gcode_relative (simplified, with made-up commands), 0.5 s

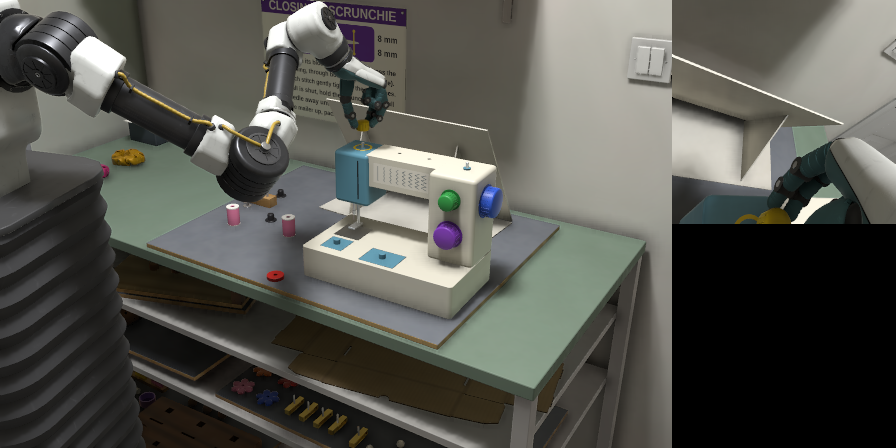R 461 -511 1113, 0 0 -100, 72 -69 0, 18, tips 15 30 124, 24 63 125, 6 63 125, -10 43 56, -22 41 51. Base. Camera -921 -988 1570, 84 33 -42, 35 -94 -2

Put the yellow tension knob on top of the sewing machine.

G91 G1 X-0.1 Y-0.6 Z-29.6 A0.0 B0.0 C0.0 S3.4
